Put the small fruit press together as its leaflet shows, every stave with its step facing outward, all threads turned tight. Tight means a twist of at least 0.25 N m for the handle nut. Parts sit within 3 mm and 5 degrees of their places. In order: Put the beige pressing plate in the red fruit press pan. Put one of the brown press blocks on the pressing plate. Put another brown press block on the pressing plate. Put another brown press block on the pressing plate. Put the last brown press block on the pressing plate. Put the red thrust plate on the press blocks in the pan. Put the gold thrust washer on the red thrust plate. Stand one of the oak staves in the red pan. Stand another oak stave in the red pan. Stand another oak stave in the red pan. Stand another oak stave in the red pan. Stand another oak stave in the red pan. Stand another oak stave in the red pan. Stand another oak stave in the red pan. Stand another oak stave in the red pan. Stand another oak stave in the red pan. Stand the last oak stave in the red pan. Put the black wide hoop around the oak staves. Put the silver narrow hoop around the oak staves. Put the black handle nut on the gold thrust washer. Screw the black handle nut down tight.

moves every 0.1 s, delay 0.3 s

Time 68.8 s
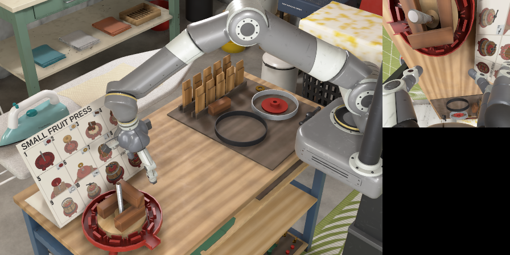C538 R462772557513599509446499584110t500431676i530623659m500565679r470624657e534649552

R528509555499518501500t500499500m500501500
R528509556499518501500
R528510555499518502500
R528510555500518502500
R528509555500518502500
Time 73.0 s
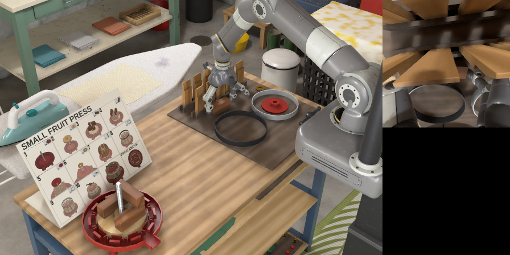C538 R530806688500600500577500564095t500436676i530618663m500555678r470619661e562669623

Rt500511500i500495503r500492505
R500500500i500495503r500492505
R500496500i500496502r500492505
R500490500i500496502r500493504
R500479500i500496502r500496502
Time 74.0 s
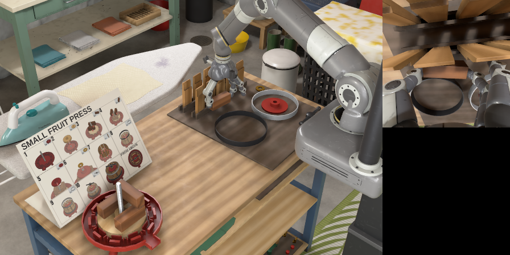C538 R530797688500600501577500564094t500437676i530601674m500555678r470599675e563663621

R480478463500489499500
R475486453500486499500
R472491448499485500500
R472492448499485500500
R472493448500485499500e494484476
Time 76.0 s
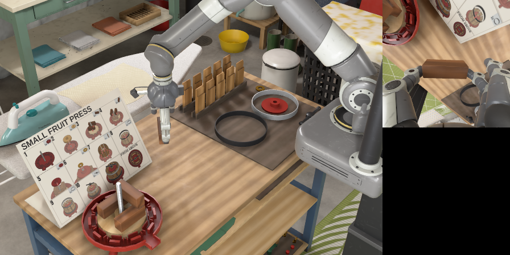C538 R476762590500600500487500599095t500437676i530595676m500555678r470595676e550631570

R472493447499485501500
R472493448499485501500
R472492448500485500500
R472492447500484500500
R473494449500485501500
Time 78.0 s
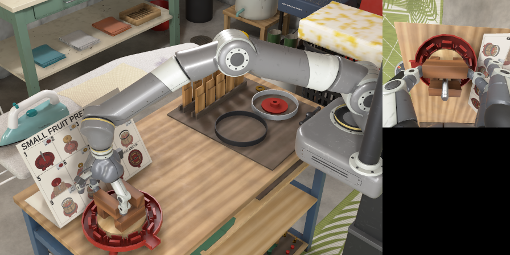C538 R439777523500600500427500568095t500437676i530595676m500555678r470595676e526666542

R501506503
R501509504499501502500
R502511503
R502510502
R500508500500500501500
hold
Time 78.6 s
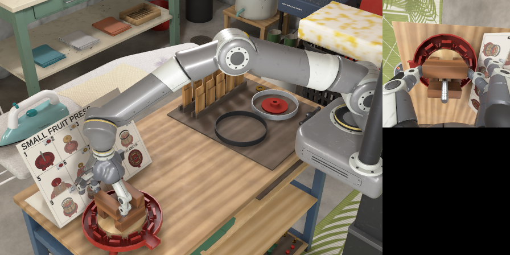C538 R439779524498600499427499568095t500437676i530595676m500555678r470595676e526666543

hold
hold
hold
Rt500506500m500492500
Rt500501500m500500501
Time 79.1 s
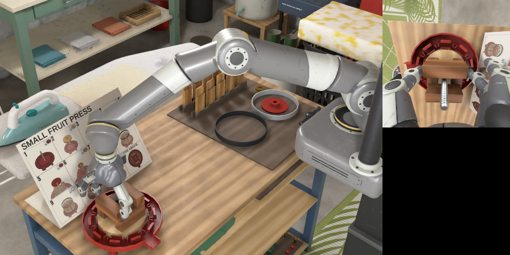C538 R439782524497600499427498569095t500437676i530595676m500555678r470595676e526666543

Rt500498500m500501500
Rt500497501m500502500
Rt500496501m500503500
Rt500491501i500508496m500511500r500509496
Rt500490500i500517491m500513500r500519490
Ri500519489r500522486
Rt500497499i500516489r500518487
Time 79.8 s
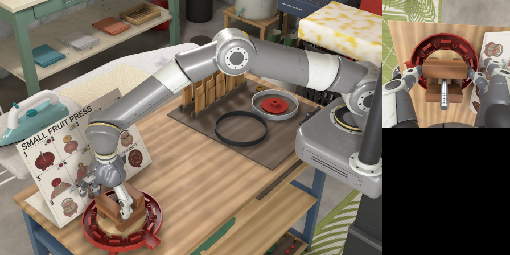C538 R439782524497600499427498568101t500434676i530595676m500558678r470595676e526666543

Rt500501499i500511492r500510492
Ri500510492r500507494
Rt500501500r500504496
Rr500503497
Ri500502498
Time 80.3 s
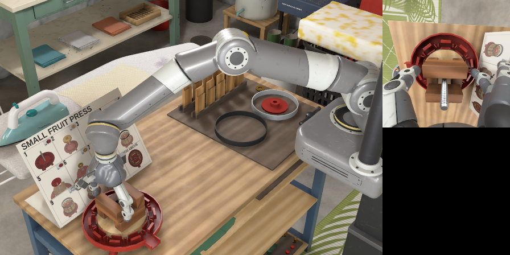C538 R439782524497600499427499569121t500426676i530619662m500571678r470621660e526666544

hold
hold
R501496501i500502498
R501489501i500503497
R501479501
R502474502t500504500i500502498m500497500
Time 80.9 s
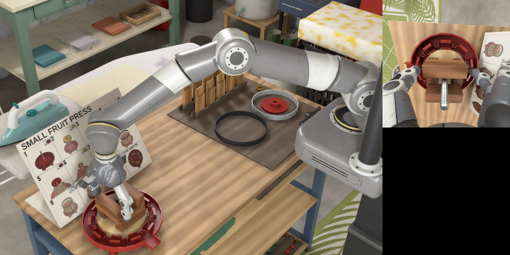C538 R439782524497600499427499568121t500426676i530622659m500571678r470624657e526666544

R507479508t500512500m500489500
R514489517m500489500r500501500
R522498528500499499500t500509500m500489500
R530503536t500505500m500489500
R536506542500499500500t500504500m500489500
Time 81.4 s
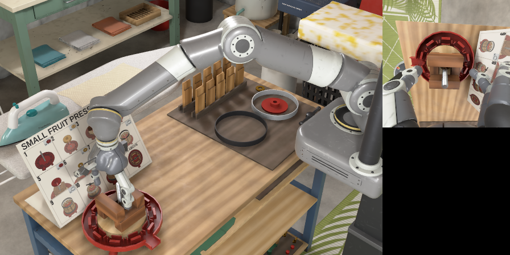C538 R441771526497600499427498568114t500430676i530622660m500567678r470624657e529658545

R539507546500499500500t500506500m500488498
R541508548500499499500t500508500m500488492
R540508548501499499500t500509499m500488486
R540507548501499499500t500509500m500490485
R540507548500499499500t500510494m500497492e519485529
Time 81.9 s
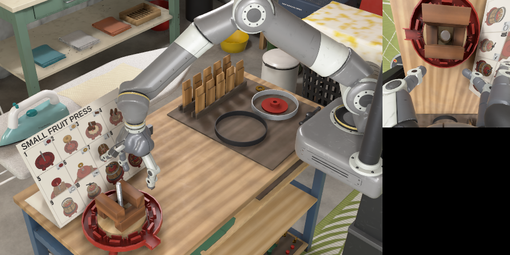C538 R460773549497600499426498567083t500441676i530622660m500547677r470625657e538644557

R541507548500499499500t500512488m500498495e519487530
R540508548500498499500t500512485
R540507548t500509492m500497498
R540508548501499500500t500503502i500501499m500494498r500498502
R540507548501499500500t500499500i500503497m500501500r500499500
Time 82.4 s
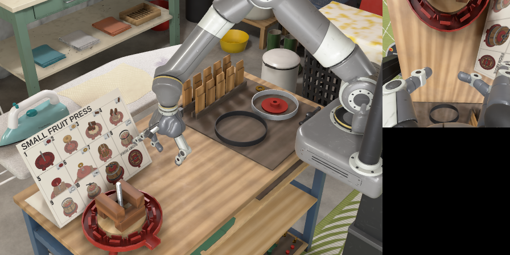C538 R483776575497600500424498565055t500457669i530622660m500535661r470625657e549634572

R541508548500499499500t500500494m500502500
R540508548500499499500t500500499i500503497m500499500
R540508548t500500497i500505496m500501500
R540507548501499500500t500500498r500503497
R540507548r500503497
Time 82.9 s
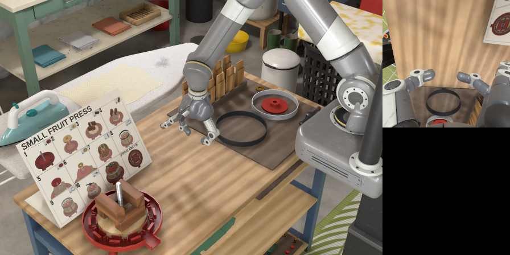C538 R506780601497600500422498563047t500463660i530621661m500534660r470620661e560630586

R540507548500499500500i500501499r500506495
R540508547500498499500r500507494
R540508547r500508493
R540508547501499500500r500503497
R540508548e531508527
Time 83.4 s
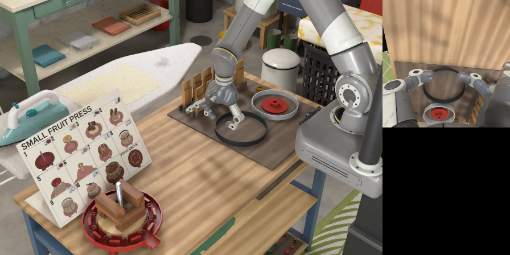C538 R528784628497600500421497561047t500463658i530625657m500534660r470620661e573630601

R540507548501499500500
R540507548
R540508548500499500500
R540508547500499500500
R540507548501499500500
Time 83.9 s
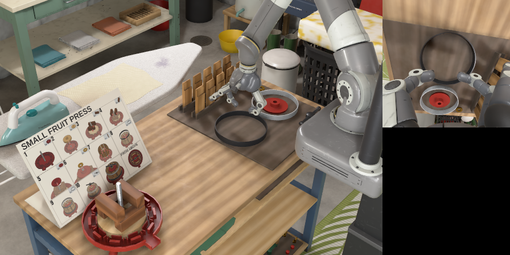C538 R549787651497600501419497559047t500463658i530625657m500534660r470624657e589634616

R540507548501499500500
R539508546501499500500
R536510542501499500500
R531512537501499500500
R522519526
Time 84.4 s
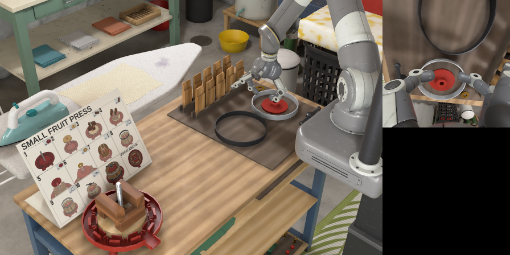C538 R574791680497600501418497557047t500463658i530625657m500534660r470624657e606643628

R513525515
R505522507
R501515502
R500508499
hold
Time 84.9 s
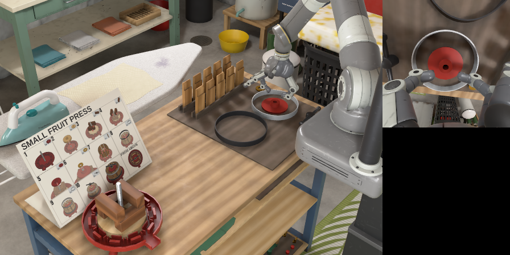C538 R587800695497600501417497556047t500463658i530625657m500534660r470624657e616655636

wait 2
R500501500
R500503500
R500508500
R499514501
R499519501
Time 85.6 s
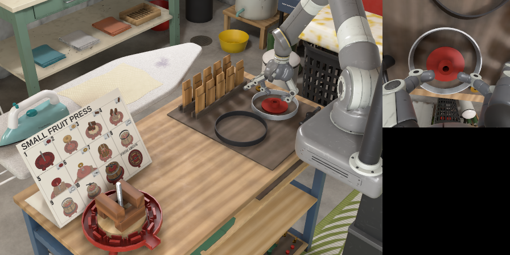C538 R587803695497600502417496556047t500463658i530625657m500534660r470624657e615658638

R499519501t500504500m500495500
R500515499
R500509500
R500504500t500506500m500495500
hold
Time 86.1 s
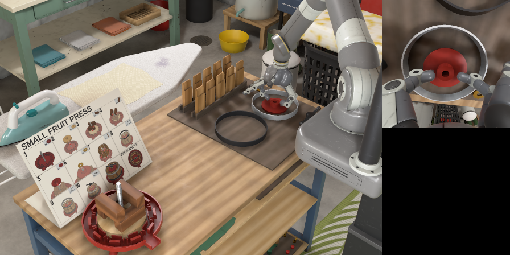C538 R587811696497600502417497556046t500464658i530625657m500533660r470624657e614664640

R500502500t500501500m500495500
Rt500502499i500499501m500496499r500499501
Rt500507497i500495504m500488495r500494505
Rt500513494i500493506m500480490r500493506
Rt500514494i500493506m500479489r500492506
Rt500515494i500492506m500478489r500492506
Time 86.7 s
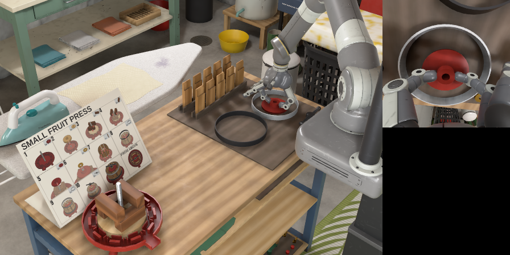C538 R587813695497600502417496556035t500468658i530625657m500527660r470624657e614665640

R500501500500500500500i500492506r500492506
Ri500492506r500492505
R500498500i500492505r500492505
R500493500i500492505r500492505
R499483501r500492505
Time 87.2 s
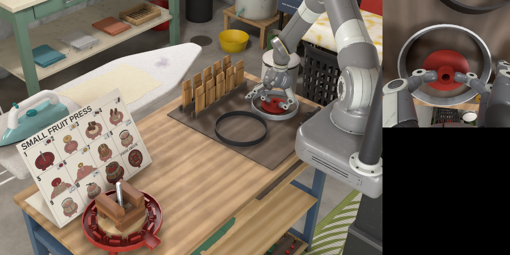C538 R587813695497600502417497556032t500470657i530614666m500526659r470613666e614665640

R499472500i500494503r500492505
R496467495
R490471487i500496502r500496502e500475488
R481479478i500495502r500499500
R474486468
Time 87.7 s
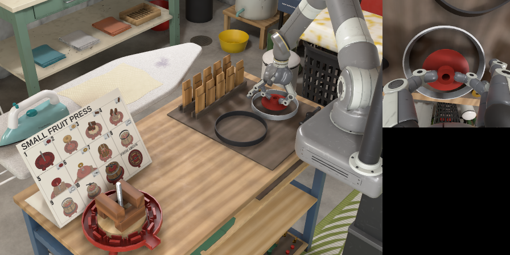C538 R587806696497600502417496556032t500471658i530603672m500526659r470601674e614660638

R467488460i500496502r500499500
R463488455i500497501r500497501
R461488453
R461488452
R461488453
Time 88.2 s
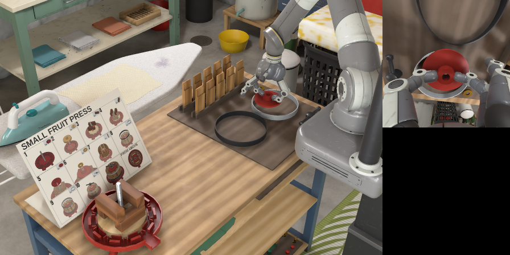C538 R575796682497600502417496556032t500471658i530596676m500526659r470597675e608647631

R462488453
R462488453
R461488453
R461488453
R461488453
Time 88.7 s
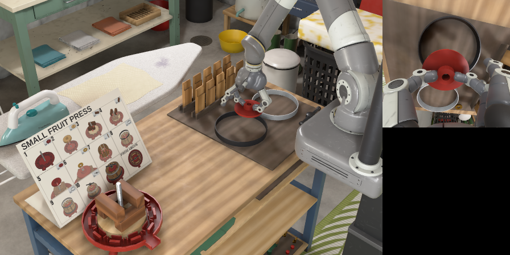C538 R553789656497600502417496556032t500471658i530594676m500526659r470595676e591636618

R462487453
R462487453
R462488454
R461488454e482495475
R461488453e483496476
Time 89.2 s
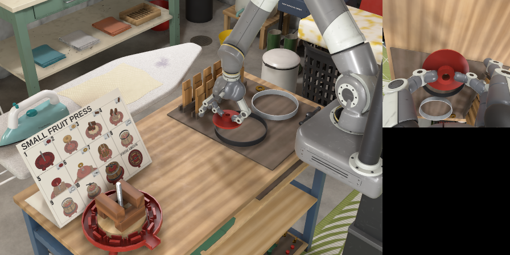C538 R531783630497600502417496556032t500471658i530594676m500526659r470595676e576629603

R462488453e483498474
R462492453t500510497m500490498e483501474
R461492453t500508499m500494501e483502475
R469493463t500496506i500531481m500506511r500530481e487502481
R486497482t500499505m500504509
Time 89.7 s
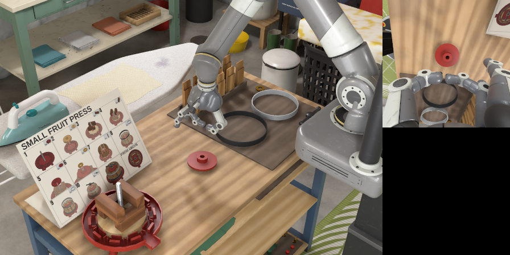C538 R509776604497600502417497556001t500482652i530594676m500506649r470595676e565626588

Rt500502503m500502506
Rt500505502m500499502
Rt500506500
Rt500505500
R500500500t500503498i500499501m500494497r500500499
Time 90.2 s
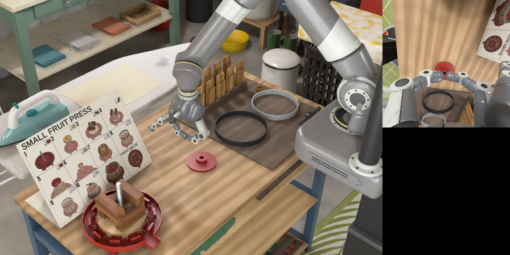C538 R496773589498600502417497556002t500483657i530620661m500508659r470621660e559627579

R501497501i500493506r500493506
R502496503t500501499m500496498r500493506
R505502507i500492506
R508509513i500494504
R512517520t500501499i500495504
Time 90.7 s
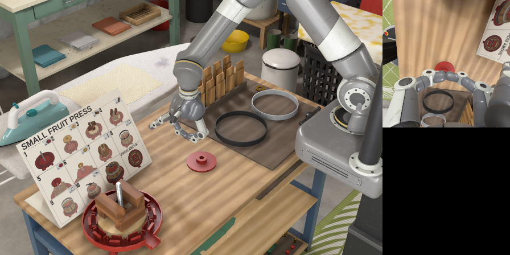C538 R496772590497600502417497556000t500488658i530623659m500507660r470620661e560627580

R515523526t500500499i500497502m500498498
R518531530t500493500i500502499m500508500r500503498
R518537531t500482502i500508493m500521501r500505496
R515543525t500478501i500511491m500527500r500506495
R510544517t500481501i500509493r500506494
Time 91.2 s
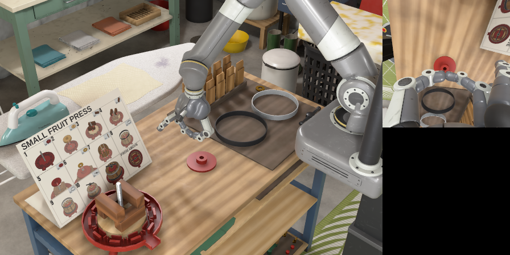C538 R502778598497600502417497556000t500487658i530613666m500507660r470616664e560629585

R506538509m500511499
R503530504r500503497
R501520501m500501500r500503497
R500512500t500499499r500503497
Rt500500499r500503497
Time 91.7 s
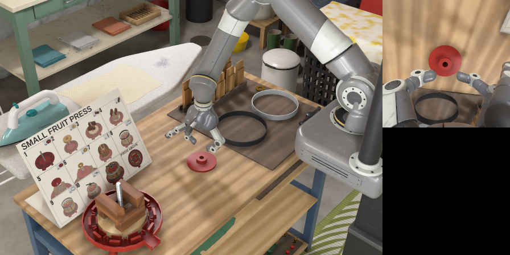C538 R509800610498600501417497556045t500465659i530624657m500534660r470621660e553643596

Rr500503497
Rr500503497
R500501500r500506495
hold
Rr500508493
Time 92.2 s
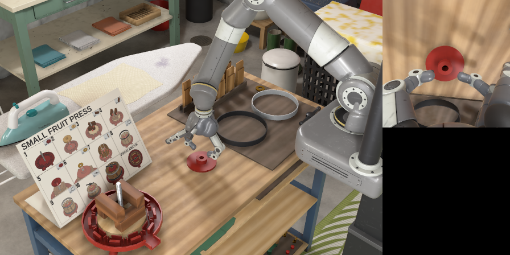C538 R509806610497600502417497556048t500463658i530625657m500535660r470619662e550647597

Rr500503497
hold
hold
R500505499
R500510499
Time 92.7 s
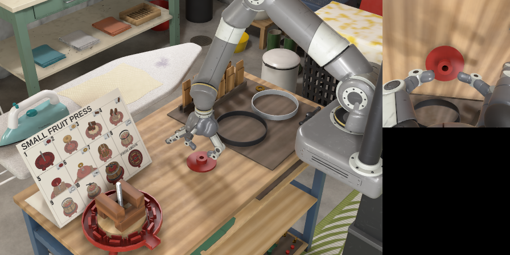C538 R509806610497600502417497556048t500463658i530625657m500535660r470624657e550647597

R500517499
R500520499t500504500m500496500
R500517500t500505500m500495500
R500512500
R500506500t500504500m500495500
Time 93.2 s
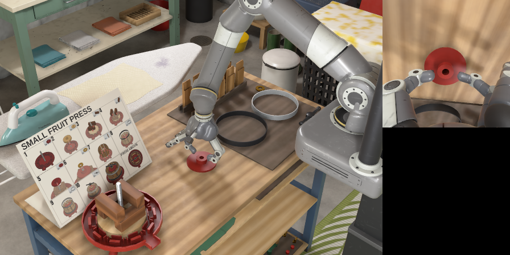C538 R509810610497600502417497556048t500463658i530625657m500535660r470624657e548650597

Rt500506500m500495500
R500502501m500495500
Rt500499500m500495500
Rt500503499i500498502m500492497r500498502
Rt500509496i500494505m500484492r500493506
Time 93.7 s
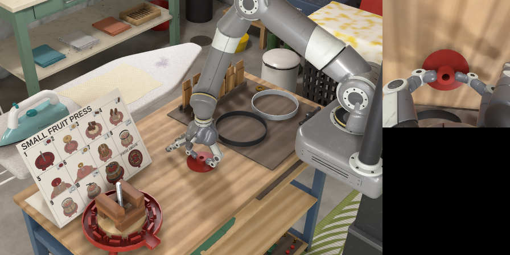C538 R509815610497600502417497556035t500469658i530625657m500527660r470624657e546655597

Rt500514494i500493506m500479489
Ri500493506r500492506
Rt500514494i500492506m500478489r500492506
Ri500492506r500492506
R500500500i500492506r500492505
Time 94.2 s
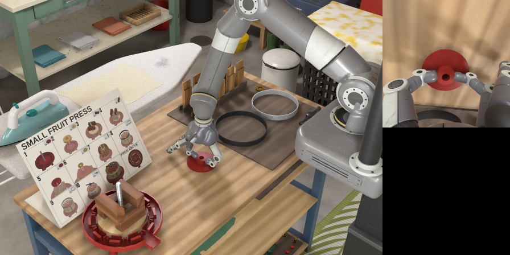C538 R509815610497600502417497556031t500470657i530619662m500525659r470619662e546655598

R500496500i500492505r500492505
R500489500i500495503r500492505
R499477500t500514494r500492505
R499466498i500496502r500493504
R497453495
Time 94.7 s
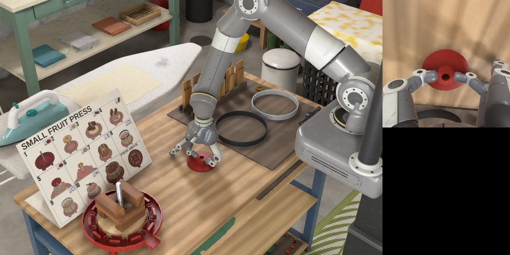C538 R509814610497600502417497556031t500471657i530607671m500525659r470606670e546654597

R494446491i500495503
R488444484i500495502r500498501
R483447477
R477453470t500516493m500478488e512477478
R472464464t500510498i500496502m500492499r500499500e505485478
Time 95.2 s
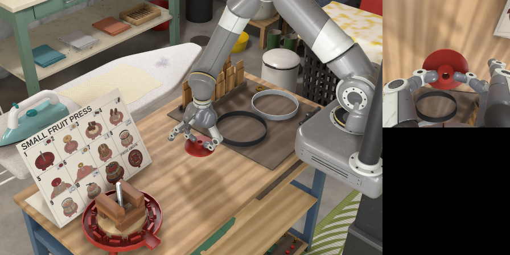C538 R507794608497600502417496556030t500471657i530602673m500525660r470599675e555639593

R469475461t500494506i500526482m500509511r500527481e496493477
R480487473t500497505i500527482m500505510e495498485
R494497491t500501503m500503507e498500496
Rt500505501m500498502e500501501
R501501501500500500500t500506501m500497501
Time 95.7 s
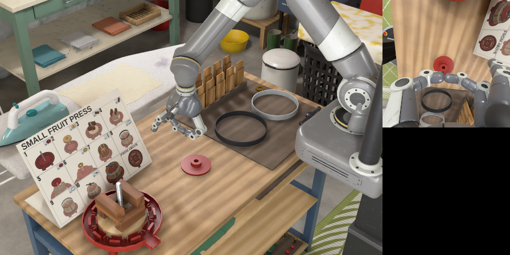C538 R492770589497600502417496556002t500483656i530610668m500508656r470611668e560627580

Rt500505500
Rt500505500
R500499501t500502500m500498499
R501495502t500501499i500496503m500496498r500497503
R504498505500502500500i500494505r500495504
